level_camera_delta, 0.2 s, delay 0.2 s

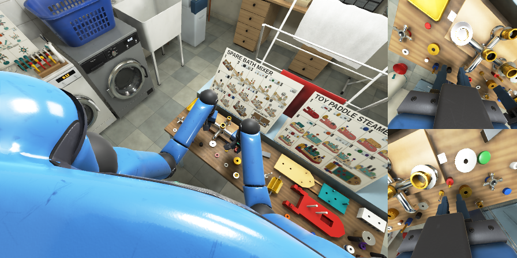R 220 776 302, 1 100 -1, 67 -1 -75, 21. L 62 742 421, 1 100 0, 96 -1 -28, 28. Base. Camera 868, 0 88 47, 100 0 0

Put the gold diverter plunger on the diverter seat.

R467514520500499501500 L411497483500500501500 B500500500
